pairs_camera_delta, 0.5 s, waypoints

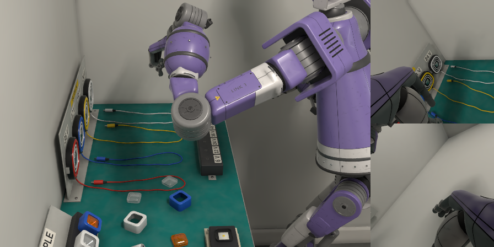R 300 -151 1741, -83 7 55, -30 -89 -34, 96, tips 15 -12 123, 21 106 124, 4 106 125, -13 107 122. L -59 -149 1466, 0 86 51, 79 31 -52, 12, tips 15 -27 124, 15 -66 125, 6 -44 75, -10 -40 66. Base. Camera 954, 2 -86 -52

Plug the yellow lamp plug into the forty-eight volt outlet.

R: position x=-2 y=+95 z=+57 rotation rx=+0.5 ry=-0.2 rz=+0.4 thumb thumb_x=+0 thumb_y=+0 thumb_z=+0 index index_x=+0 index_y=+0 index_z=+0 middle middle_x=+0 middle_y=+0 middle_z=+0 ring ring_x=+0 ring_y=+0 ring_z=+0 | L: position x=-1 y=+95 z=+56 grip=-1 thumb thumb_x=+0 thumb_y=+0 thumb_z=+0 index index_x=+0 index_y=-1 index_z=+0 middle middle_x=+0 middle_y=+0 middle_z=+0 ring ring_x=+0 ring_y=+0 ring_z=+0 | base forward=+0 left=+0 turn_left=+0.0
